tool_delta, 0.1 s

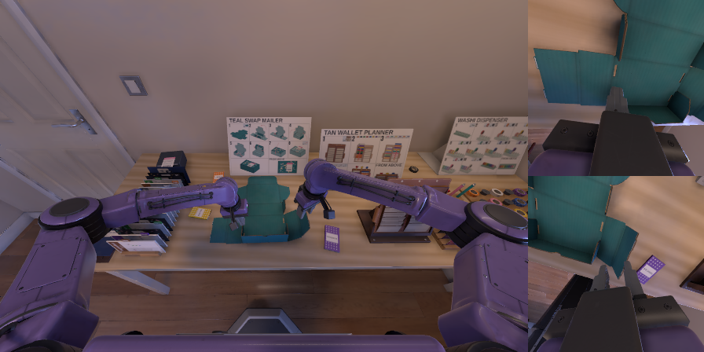R 149 566 336, -4 100 2, 86 2 51, 30. L -89 655 346, 18 98 1, 98 -18 2, 0. Base. Head 0 48. Camera 714, 0 74 67, 100 0 0

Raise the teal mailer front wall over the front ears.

R501450508500496448500 L499498508501500500501 E500500
